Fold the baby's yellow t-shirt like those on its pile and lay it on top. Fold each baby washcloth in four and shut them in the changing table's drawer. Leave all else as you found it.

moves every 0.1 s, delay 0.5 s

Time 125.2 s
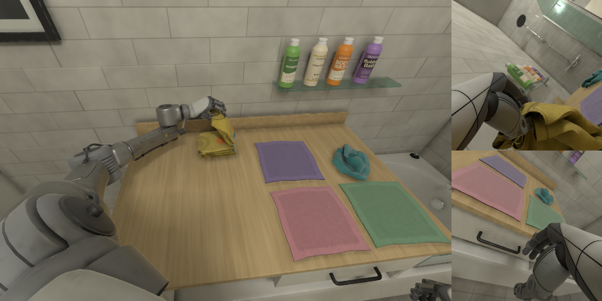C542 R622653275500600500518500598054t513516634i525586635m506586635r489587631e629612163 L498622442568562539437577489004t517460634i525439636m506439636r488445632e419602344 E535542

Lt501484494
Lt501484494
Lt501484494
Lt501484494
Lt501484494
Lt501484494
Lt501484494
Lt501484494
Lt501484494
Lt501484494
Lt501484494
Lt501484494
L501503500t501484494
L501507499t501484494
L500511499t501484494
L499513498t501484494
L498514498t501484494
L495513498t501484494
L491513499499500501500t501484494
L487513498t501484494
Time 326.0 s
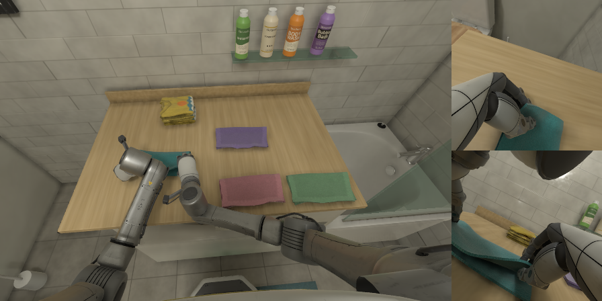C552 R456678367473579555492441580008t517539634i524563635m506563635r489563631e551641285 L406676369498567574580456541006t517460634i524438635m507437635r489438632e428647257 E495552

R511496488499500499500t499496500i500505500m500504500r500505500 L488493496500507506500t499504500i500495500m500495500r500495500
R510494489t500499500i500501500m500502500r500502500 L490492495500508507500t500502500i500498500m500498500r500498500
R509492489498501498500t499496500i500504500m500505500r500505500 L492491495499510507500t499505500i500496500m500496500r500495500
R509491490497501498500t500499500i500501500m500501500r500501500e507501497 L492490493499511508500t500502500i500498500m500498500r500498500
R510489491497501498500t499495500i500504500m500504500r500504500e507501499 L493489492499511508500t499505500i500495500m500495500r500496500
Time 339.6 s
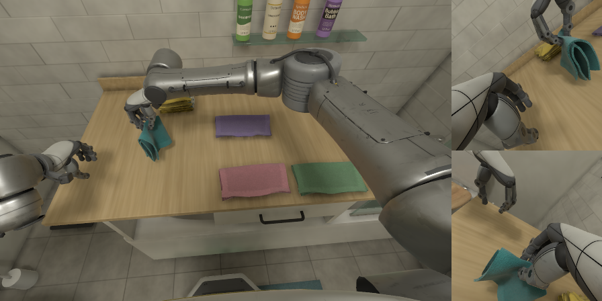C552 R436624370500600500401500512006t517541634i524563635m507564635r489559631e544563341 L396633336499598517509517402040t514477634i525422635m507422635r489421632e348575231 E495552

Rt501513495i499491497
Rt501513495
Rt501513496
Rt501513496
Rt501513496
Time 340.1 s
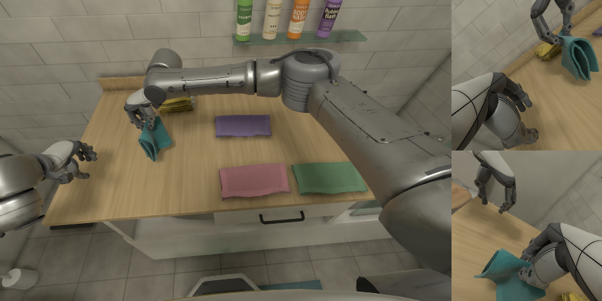C552 R436624370500600500401500512006t517541634i525562635m507563636r489557631e544563341 L396633336499598517509518402040t514477634i525422635m507422635r489421632e348575231 E495552

Rt501513495
Rt501513495
Rt501513495
Rt501514496
Rt501514496m499495498
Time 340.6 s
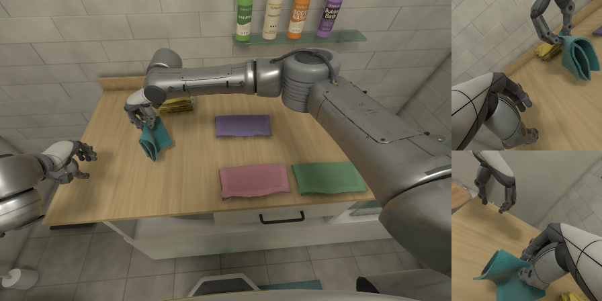C552 R436624370500600500401500512006t517540634i525562635m507563636r489557631e544563341 L396633336499598517509518402040t514477634i525422635m507422635r489421632e348575231 E495552

Rt501514496
Rt501514495r500499500
Rt501514495m500494498
Rt501514495
Rt501514495
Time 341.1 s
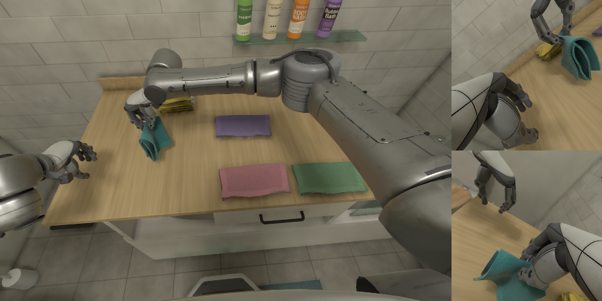C552 R436624370500600500401500512006t517540634i525562635m507563636r489557631e544563341 L396633336499598517509517402040t514477634i525422635m507422635r489421632e348575231 E495552

Rt501514495r500499500
Rt501514495
Rt501514495
Rt501514495
Rt501514495
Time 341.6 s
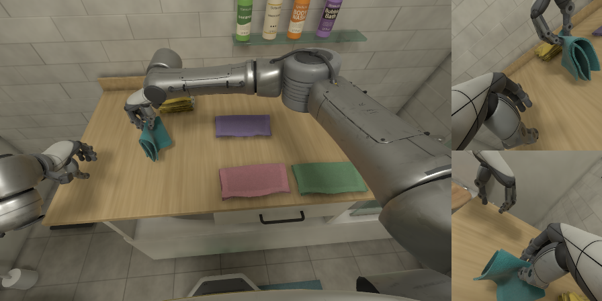C552 R436624370500600500401500512006t517541634i525562635m507563636r489557632e544563341 L396633336499598517509518402040t514477634i525422635m507422635r489421632e348575231 E495552

Rt501514495
Rt501514495
Rt501514495
Rt501514495 B498495500
Rt501514495 B494484500
Rt501514495 B488471500
Rt501514495 B483458500
Rt501514495 B478449499
Rt501514495 B476442499
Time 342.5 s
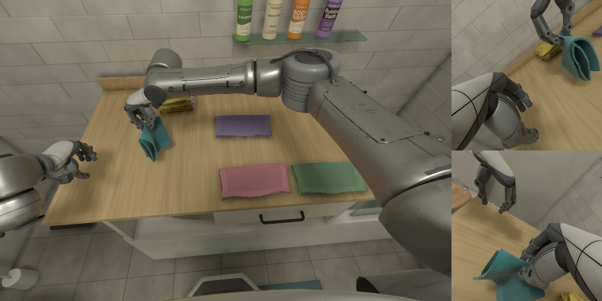C552 R436624370500600500401500512006t517541634i525562635m507563636r489557632e544563341 L396634336499598517509517402040t514477634i525422635m507422635r489421632e348575231 E495552

Rt501514495 B475440499
Rt501514495 B476440500
Rt501514495 B477445500
Rt501514495 B480452500
Rt501514495 B484462499
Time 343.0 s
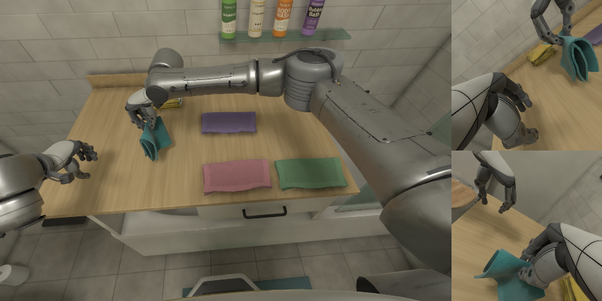C552 R437624370500600500401500512006t517541634i525562635m507563636r489557632e543563342 L397633336498598517509518402040t514477634i525422635m507422635r489421632e346575231 E495552

Rt501514495 B489475499
Rt501514495 B495488500
Rt501514495
Rt501514495
Rt501514495
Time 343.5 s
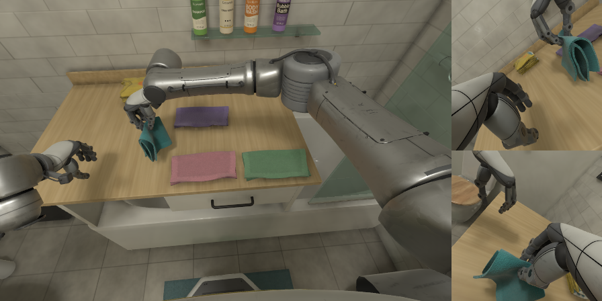C552 R435624370500600500401500512006t517541634i525562635m507563636r489557632e540563341 L395633336498598517509518402040t514477634i525422635m507422635r489421632e345575231 E495552

R503499498500500500500t501514495
Rt501514495
Rt501514495
Rt501514495
Rt501514495
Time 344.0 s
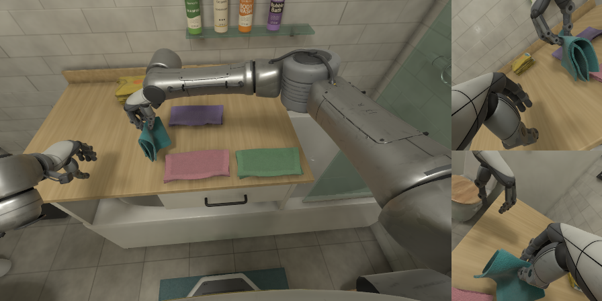C552 R436624370500600500401500512006t517541634i525562635m507563636r489557632e544563340 L396634336499598517509517402040t514477634i525422635m507422635r489421632e349575230 E495552

Rt501514495
Rt501514495
Rt501514495
Rt501514495
Rt501514495
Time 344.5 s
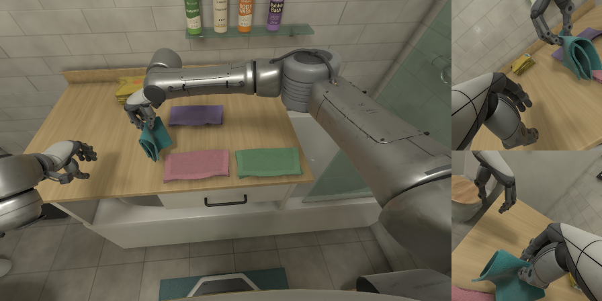C552 R436624370500600500401500512006t517541634i525562635m507563636r489557632e544563341 L396633336498598517509518402040t514477634i525422635m507422635r489421632e348575231 E495552

Rt501514495
Rt501514495
Rt501514495
Rt501514495
Rt501514495
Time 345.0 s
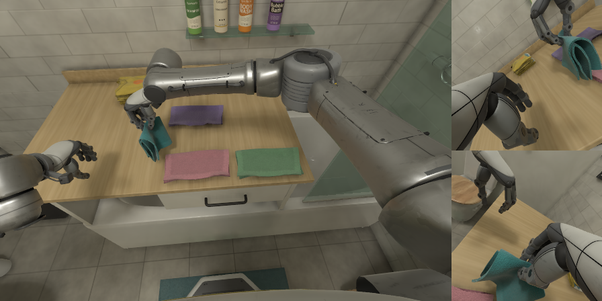C552 R436624370500600500401500512006t517541634i525562635m507563636r489557632e544563341 L396633336498598517509518402040t514477634i525422635m507422635r489421632e348575231 E495552

Rt501514495
Rt501514495
Rt501514495
Rt501514495
Rt501514495
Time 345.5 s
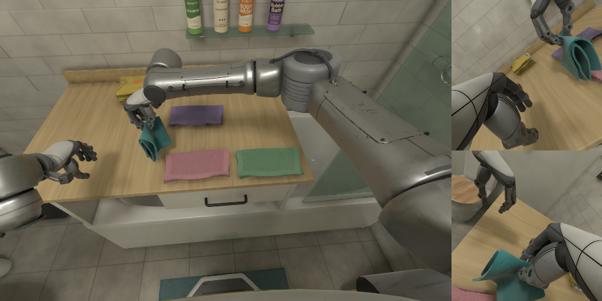C552 R436624370500600500401500512006t517541634i525562635m507563636r489557632e544563341 L396633336499598517509518402040t514477634i525422635m507422635r489421632e348575231 E495552

Rt501514495
Rt501514495
Rt501514495
Rt501514495
Rt501514495
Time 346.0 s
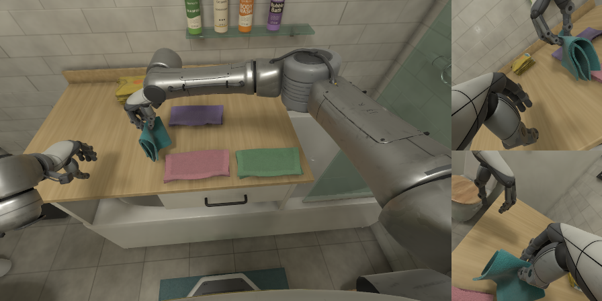C552 R436624370500600500401500512006t517541634i525562635m507563636r489557632e544563341 L396633336499598517509518402040t514477634i525422635m507422635r489421632e348575230 E495552

Rt501514495
Rt501514495
Rt501514495
Rt501514495
Rt501514495
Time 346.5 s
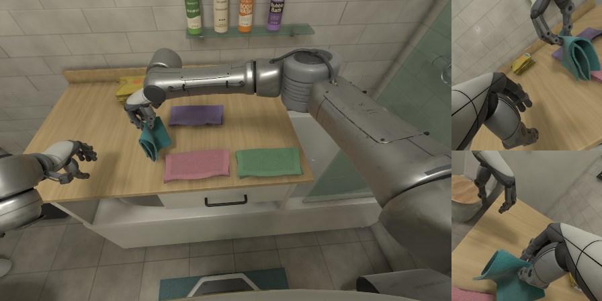C552 R436624370500600500401500512006t517541634i525562635m507563636r489557632e544563341 L396633336499598517509518402040t514477634i525422635m507422635r489421632e348575230 E495552

Rt501514495
R505500497500502500500t501514495 L506502495502501500500
R513500494500505500500t501514495 L517505486504502500500
R520500490500509500500t501514495 L527508478507504500500t500499500
R525499488500511500500t501514495 L533511474509505500500
R527499487500512500500t501514495 L536513473510505500500r500501500
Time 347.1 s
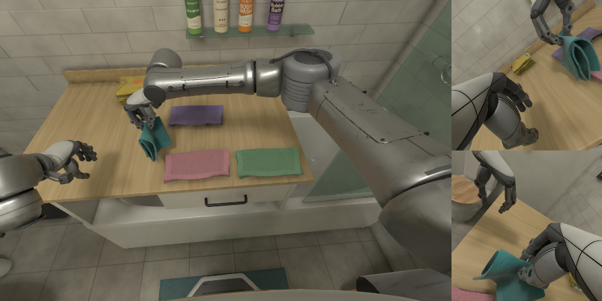C552 R436624370500600500401500512006t517541634i525562635m507563636r489557632e544563341 L396633336499598517509518402040t514477634i525422635m507422635r489421632e348575230 E495552

R528500488500512500500t501514495 L538515474510505500500
R529501488500513500500t501514495 L540518476510506500500e522542474
R531501489500514500500t501514495 L542520478511507500500e527542473
R533501489500515500500t501514495 L544522480512506500500i500501500m500501500e533545471
R534501489500514500500t501514495 L545523483512505499500
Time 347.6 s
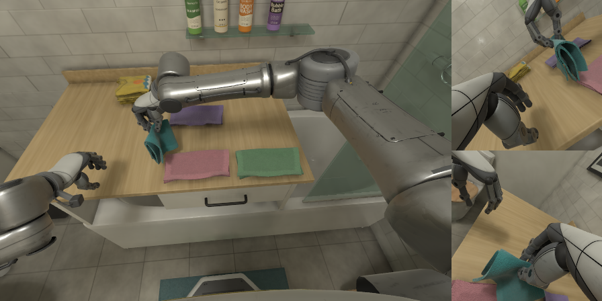C552 R444624367500600500403500525006t517541634i525562635m507563636r489557632e552563342 L407637328500596528503528404039t514477634i525422635m507422635r489421632e351584223 E495552

R535501489500513500500t501514495 L546526486513504499500t500499500r500501500
R535502490500512500500t501514495 L547529489513504498500e557546468
R535502491500512500500t501514495 L549531491513503498500e565542468
R536503492499512499500t501514495 L550532493514503498500e571537470
R537502492499512499500t501514495 L549534495513502498500i500501500e563528480
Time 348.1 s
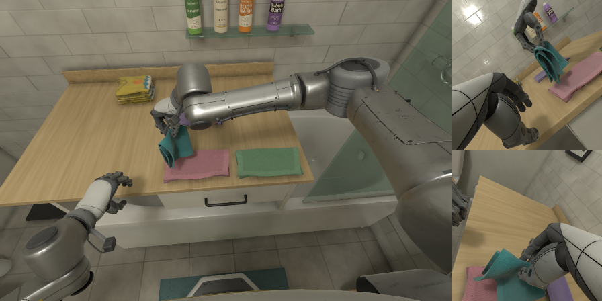C552 R459624362500600500412500548006t517541634i525562635m507563636r489557632e568567341 L427646318503589546494546411038t514477634i525422635m507422635r489422632e365607208 E495552

R537503493500512499500t501514495 L548538496512503498500e532519505
R538503494500512500500t501514495 L546536499512503498500
R539503495500513499500t501514495e530498489 L543533502512503498500
R541503495499514499500t501514495e530496488 L540528504511502498500
R544503495500515499500t501514495e532496486 L538525503510500498500
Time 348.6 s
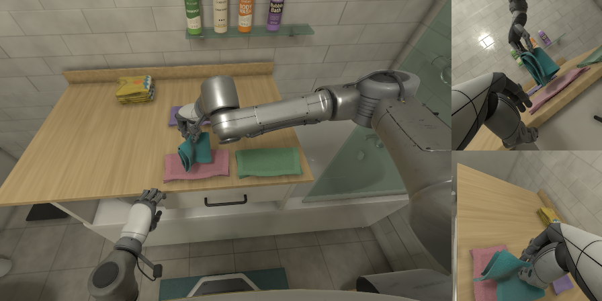C552 R476624357500600500425500566005t517541634i525562635m507563636r489557632e584572338 L452659315507576565491565425037t514476634i525423635m507423635r489422632e396630191 E495552

R545502496500515500500t501513495 L536523503509499498500
R545502497500514500500t501513495 L535522503508499498500
R543503498499513499500t501513495 L532520504507499499500
R540503499500512499500t501513495 L528519505506499499500
R531502499500510499500t501513495 L521514504505500499500
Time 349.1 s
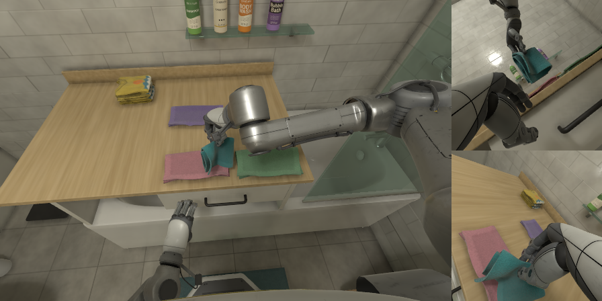C552 R496625355500600500442500581005t517541634i525562635m507563636r489556632e599574331 L474675316511560579491580440036t514476634i525423635m507423635r489422632e406640201 E495552

R516501499t501513495 L511508502503500500500
R504501499t501513495
Rt501513496
Rt501513496
Rt501513495
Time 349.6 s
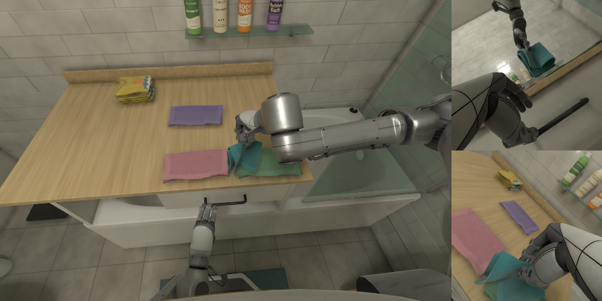C552 R518626354500600500463500593005t517541634i525561635m507563636r489556632e615574322 L490684319510548587495588452036t514476634i525423635m507423635r489422632e419648214 E495552

Rt501513495
R499501499t501513495 L499501500
Rt501513495 L498502500
Rt501513495
R499500499500501500500t501513496
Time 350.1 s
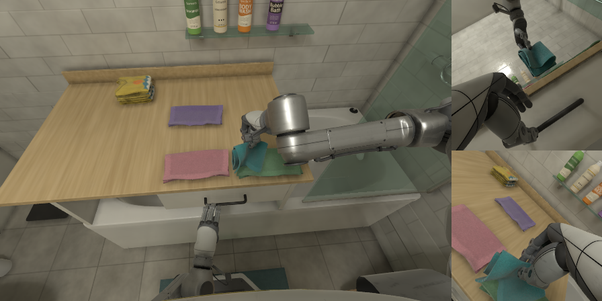C552 R520626354500600500465500594005t517541634i525561635m507563636r489556632e618574320 L492685319510547588494588454036t514476634i525423635m507423635r489422632e422649217 E495552

Rt501513496
Rt501514496
Rt501513495
Rt501513495
Rt501513495
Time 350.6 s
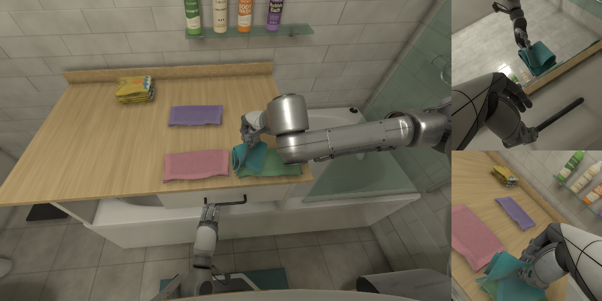C552 R520626354500600500465500594005t517541634i525561635m507563636r489556632e618574320 L492685319510547588494588454036t514476634i525423635m507423635r489422632e422649217 E495552

Rt501513495
Rt501513495
Rt501513495
Rt501513495
Rt501514495 Lm500501500r500501500
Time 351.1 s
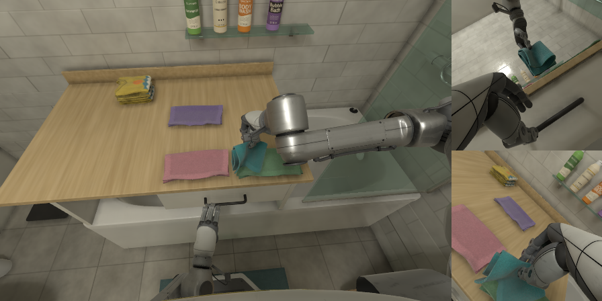C552 R520626354500600500466500594005t517541634i525561635m507563636r489556632e618574320 L492685319510547588494588454036t514476634i525423635m507423635r489422632e422649217 E495552

Rt501514495 L501503501501499500500t500498500i500501500
Rt501514495 L504506505502498500500t500501500i501500500
Rt501514495 L506509509503497499500t500499500i500501500r500501500
Rt501514495 L506510510503496499500t500495499i500503499m500502499r500502500
Rt501514495 L506510511503495500500t500498500i500502500m500502500
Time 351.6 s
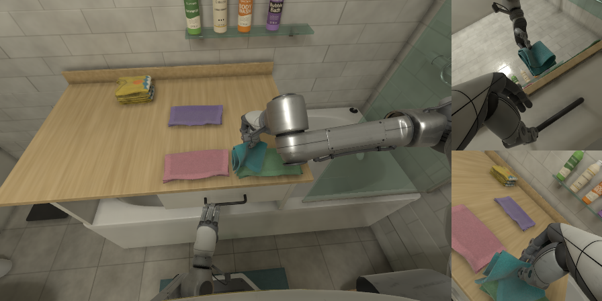C552 R520626354500600500466500594005t517541634i525561635m507563636r489556632e618574320 L492685319510547588494588454036t514476634i525423635m507423635r489423632e422649217 E495552

Rt501514495 L505510513503495500500t500498500i500501500m500501500r500502500
Rt501514495 L504510514503496500500t500502501i500498501e519503512
Rt501514495 L503509514t500501500i500499500r500501500e515502512
Rt501514495 L502507513501498500500t500495499i500503500m500502500
Rt501514495 L501505512t500498500i500503500
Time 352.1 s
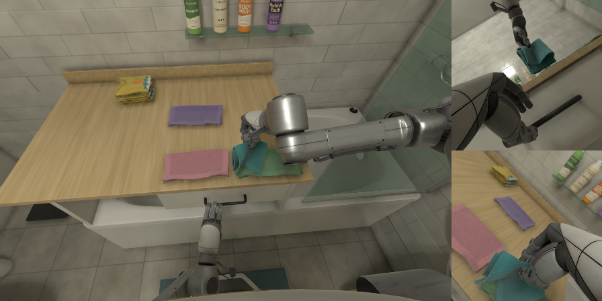C552 R520626354500600500466500594005t517541634i525561635m507563636r489556632e618574320 L494688323506543590497590457031t515473634i525426635m507425635r489425632e427650221 E495552

Rt501514495 L501503508t500496500i500502500m500501500
Rt501514495 Lt500502500
Rt501514495 Lt500501500m500501500
Rt501514495 L499501499
Rt501514495
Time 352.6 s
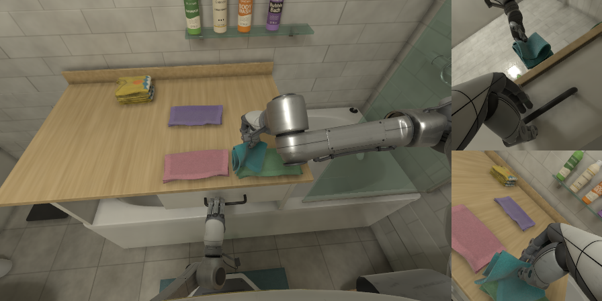C552 R520626354500600500466500594005t517541634i525561635m507563636r489556632e618574320 L495692330501539592499592461029t515471634i525427635m507426635r489426632e436651229 E495552

Rt501514495 Lr500501500
Rt501514495 Lt500497500i500504500m500504500r500505500
Rt501514495 Lt501496500i500505500m500505500r500506500
Rt501514495 Li500505500m500505500r500506500
Rt501514495 Lt501497500i500505500m500505500r500506500
Rt501514495 Lt500497500i500505500m500505500r500506500
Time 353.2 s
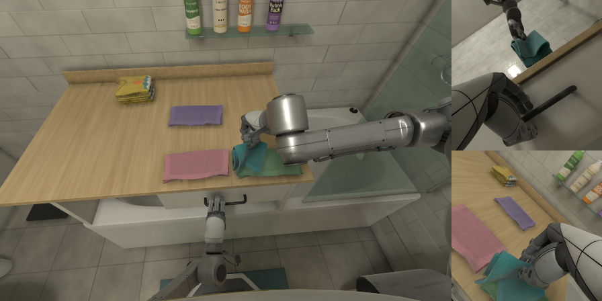C552 R520626354500600500466500594005t517541634i525561635m507563636r489556632e618574320 L496693332501539592499592461028t515472634i525428635m507428635r489426632e437652231 E495552

Rt501514495 Lt500497500i500505500m500505500r500506500
Rt501514495 Lt501497500i500505500m500505500r500506500
Rt501514495 Lt501496500i500505500m500505500r500506500
Rt501514495 Li500505500m500505500r500505500
Rt501514495 Lt501496501i500506500m500505500
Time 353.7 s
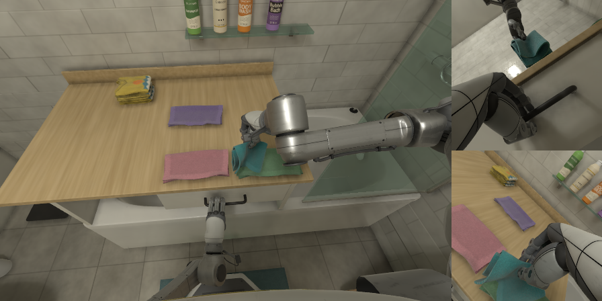C552 R520626354500600500466500594005t517541634i525561635m507563636r489556632e618574320 L496693332501539592499592461017t516467634i525434635m507435635r489435632e437652231 E495552

Rt501514495 Lt500499500i499502499m500501500r500502499
Rt501514495 Lt501485495i498509496m500503498r500504498
Rt501514495 Lt503472487i496516492m499506495r500505498
Rt501514495 Lt504466483i496519490m499509494r500506497
Rt501514495 Lt503469485m499508496
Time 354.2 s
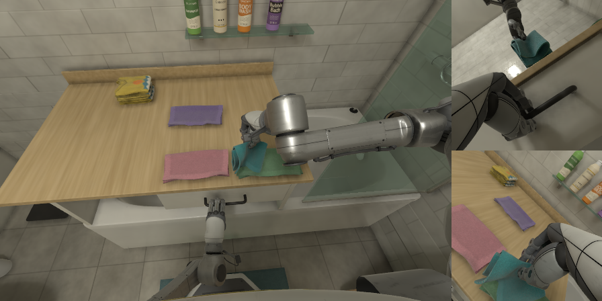C552 R520626354500600500466500594005t517541634i525561635m507563636r489556632e618574320 L496693332501539592499592461005t516463634i525441636m507442635r489443632e437652231 E495552

Rt501514495 Lt503470486i496520491m500508497r500505498
Rt501514495 Lt503470485
Rt501514495 L501498496501500500500t503470485i495519491m500505497
Rt501514495 Lt503470485m499505497
Rt501514495 Lt503470485r501505498
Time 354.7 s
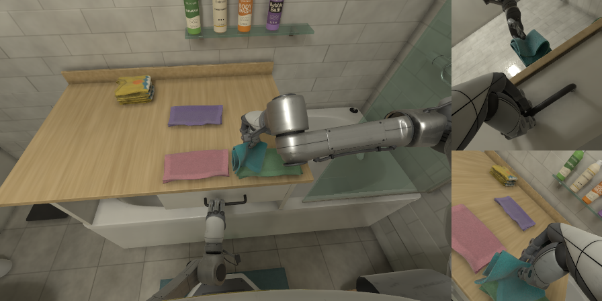C552 R520626354500600500466500594005t517541634i525561635m507563636r489556632e618574319 L495693332501540592499592460000t517457633i525444635m506446633r489445631e437651231 E495552

Rt501514495 Lt502470485
Rt501514495 L500498495t502470485
Rt501514495 L500499494t502470485
Rt501514495 L501499492t502471485
Rt501514495 L501499489t501471485i498520490
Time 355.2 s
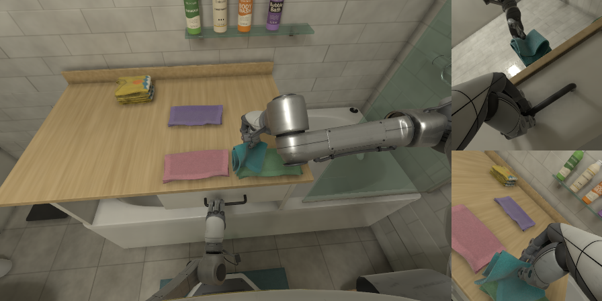C552 R520626354500600500466500594005t517541634i525561635m507563636r489556632e618574319 L495693332501539592499592461000t517457633i523444635m506447633r489446631e437652231 E495552

Rt501514495 L501499485t501471486
Rt501514495 L501499482t501471486
Rt501514495 L502499479t501471486m500505498r500506497
Rt501514495 L502499477t501471486
Rt501514495 L502499474t500471486
Rt501514495 L502499471t500471486
Rt501514495 L503499468t500471486
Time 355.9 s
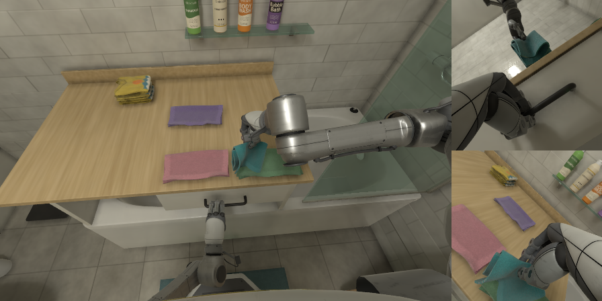C552 R520626354500600500466500594005t517541634i525561635m507563636r489556632e618574319 L496693330501539592499592461000t517457632i523444635m506447634r489446631e437651230 E495552

Rt501514495 L503499466t500471486
Rt501514495 L503499464t500471486e493497481
Rt501514495 L503499464t500471486e493497482
Rt501514495 L503499464t499471486m500504497
Rt501514495 L503499464t499471486
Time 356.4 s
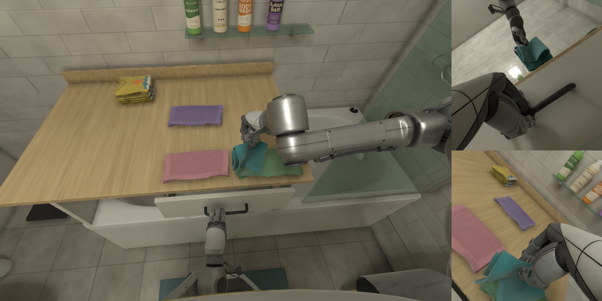C552 R520626354500600500466500594005t517541634i525561635m507563636r489556632e618574319 L496693321501539592499592461000t517457632i523444635m506447634r489446631e436651224 E495552

Rt501514495 L503499463t499472486
Rt501514495 L503499464t499472486m499504498
Rt501514495 L503499464t499472486
Rt501514495 L503499466t499472486
Rt501514495 L503499467t498472486
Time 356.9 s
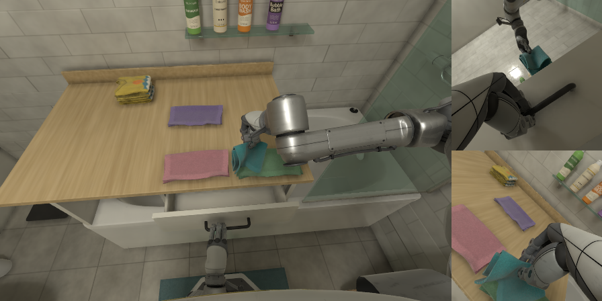C552 R520626354500600500466500594005t517541634i525561635m507563636r489556632e618574319 L498694307501539592499592461000t517457632i523444635m507447634r489446631e434650216 E495552

Rt501514495 L503499468t498472486
Rt501514495 L503499470t498472486
Rt501514495 L502499473t498472486
Rt501514495 L502499476t498472486
Rt501514495 L502499479t497472486
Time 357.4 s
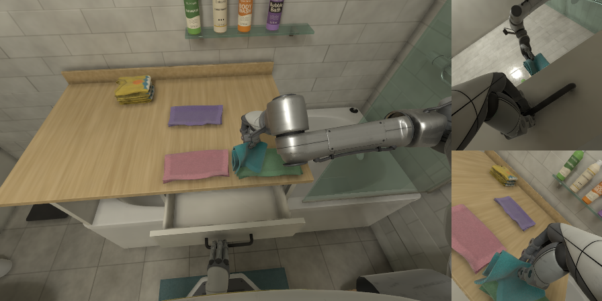C552 R520626354500600500466500594005t517541634i525561635m507563636r489556632e618574319 L499694293501539592499592461000t517457632i523444635m506447634r489446631e434649208 E495552

Rt501514495 L502499483t497472486
Rt501514495 L501499486t497472486
Rt501514495 Lt497472486
Rt501514495 L501499492t497472486
Rt501514495 Lt496472486
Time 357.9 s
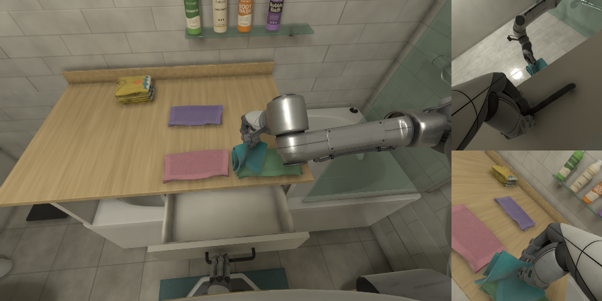C552 R520626354500600500466500594005t517541634i525561635m507563636r489556632e618574319 L500694282501539592499592461000t517457632i523444635m506447634r489446631e434647202 E495552

Rt501514495 Lt496472486
Rt501514495 Lt496472486
Rt501514495 Lt496472486
Rt501514495 Lt496472486m500503498 B494500500
Rt501514495 Lt495472486 B482500500
Rt501514495 Lt495472486i497521490m500505498 B471500500
Rt501514495 Lt495472487r500507496 B471500500
Rt501514495 Lt495472487i497520491 B482500500
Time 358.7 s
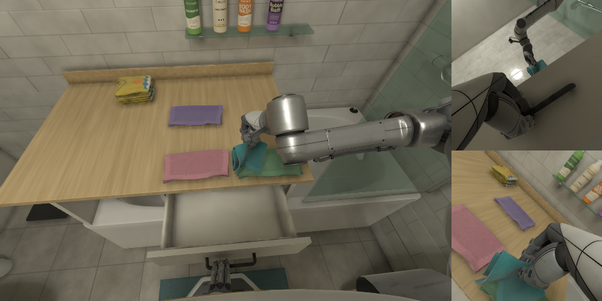C552 R520626354500600500466500594005t517541634i525561635m507563636r489556632e618574319 L500694279501539592499592461000t517457632i523444635m506447634r489446631e434647201 E495552

Rt501514495 Lt495471486i495517492m499504498
Rt501513496 Lt495470486m499503499r499505498
Rt501513496 Lt495470486i495515493m499506496r499504498
Rt501514495 Lt495471486i494508497m500506496r500500501
Rt501513495 Lt495472486i495509496r500499501
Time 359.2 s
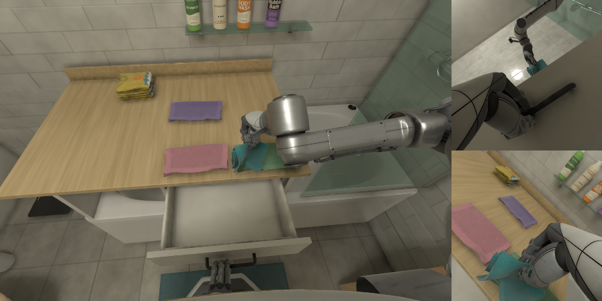C552 R520626353500600500466500594005t517541634i525561635m507563636r489556632e618574319 L500694278501539592499592461000t517457632i526444635m507447634r489447631e434647200 E495552

Rt501513495 Lt495472486i497516492
Rt501513495 Lt495472486i496515493r500501500
Rt501513495 Lt495472486i497517492
Rt501513495 Lt494471486i498518491
Rt501514495 Lt494471486i497516492r500501499
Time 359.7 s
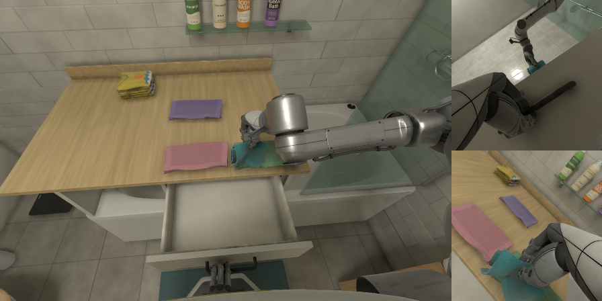C552 R520627354500600499466501594005t517541634i525561635m507563636r489556632e618574319 L500694277501539592499592461000t518455632i524447634m506450632r489451629e434647199 E495552

Rt501514495 L500501499t494471486i497515493
Rt501514496 Lt494471485i497514493r500501500
Rt501513496 Lt494471486
Rt501513495 Lt504469485i497519491
Rt501513495 Lt504469485r500501500
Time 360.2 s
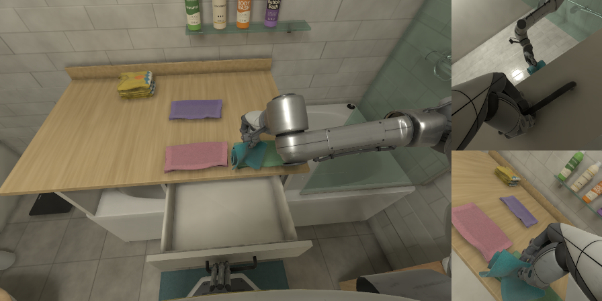C552 R520626354500600500466500594005t517541634i525561635m507563636r489556632e618574320 L500694278501539592499592461000t518456632i524447634m506451632r489451630e434647201 E495552

Rt501513495 Lt504469484i499520490
Rt501513495 Lt504469485i496520490m499506498
Rt501513495 Lt504469484
Rt501513495 Lt504469484i495520490
Rt501513495 Lt504469484m500505497
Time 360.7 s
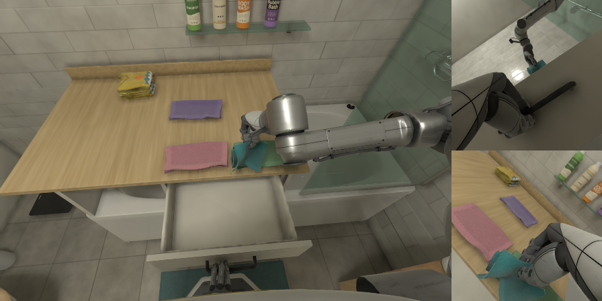C552 R520626354500600500466500594005t517541634i525561635m507563636r489556632e618574320 L500694278501539592499592461000t518456632i521446635m506450632r489452629e435647201 E495552

Rt501514496 Lt505469484i495521490
Rt501514496 Lt505469484
Rt501514495 L500500498t505469484
Rt501513495 Lt506469484i495522489m500505497
Rt501513495i498491497r500499500 Lt506469484
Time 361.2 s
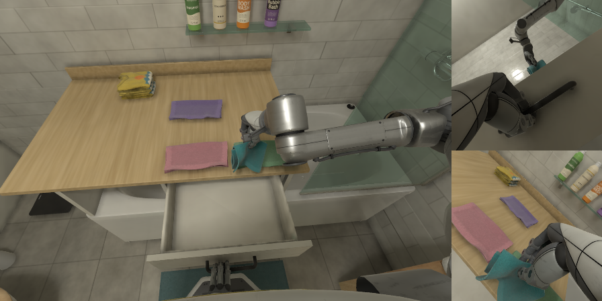C552 R520626354500600500466500594005t517541634i525561635m507563636r489556632e618574320 L500694279501539592499592461000t518455633i525447635m505452633r489453629e435647201 E495552

Rt501513495
R500500498t501513495 Lt504477490i496516493m500503498
R500501495500501500500t501514495 L500499498t501493498i498505499m500501500
R501502491t501514495 L500497497t500501500i500499500m500499500
R501503489499502500500t501514495 L500497497499502500500r500499500
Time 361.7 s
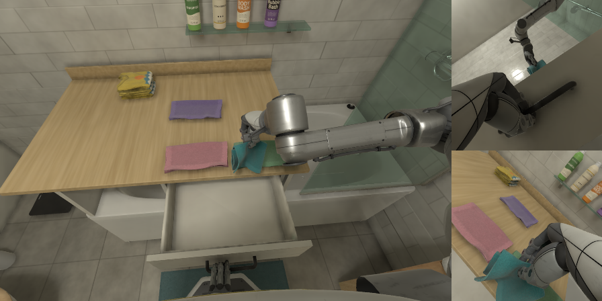C552 R520626354500600500466500594004t517541634i525561635m507563636r489556632e618574320 L500694278501539592500592461000t518455633i524446636m505452633r489453629e434647201 E495552

R501504489499502499500t501514495 L499497496498505500500t501497499
R501504489499502499500t501514495 L499498493496507500500t501496499
R501504488499502499500t501514495 L498498491495508501500t501497498i500497500m500497500r500497500
R501505488499503500500t501514495 L498497489494509501500t500500498i501490501m500492501r500495500
R501505488499503500500t501514495 L497496488494510501500t501497498i500495499r500493500
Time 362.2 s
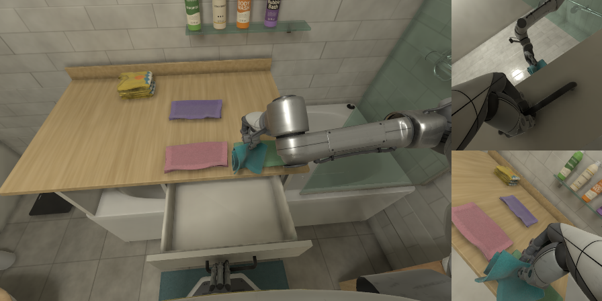C552 R520626353500600500466500594005t517541634i525561635m507563636r489556632e618575319 L500693278501539592499592461000t517458634i524446635m505452633r489453629e434647201 E495552

R502505487499502499500t501514495 L495495488494511501500t500499499i500493499m500491500r500493499
R502505487498502499500t501514495 L492494490494511501500t500499499i499497499m501491500r500491500
R501507487498503499500t501514495 L490493494493511501500t499504499i500494500m502488500r500486501
R501507488t501514495 L488491496492511502500t499506501i500497501m501494501r500491501
R501507488499502500500t501514495e499514495 L482485497491510503500t499508501i500495500m500495500r500493501
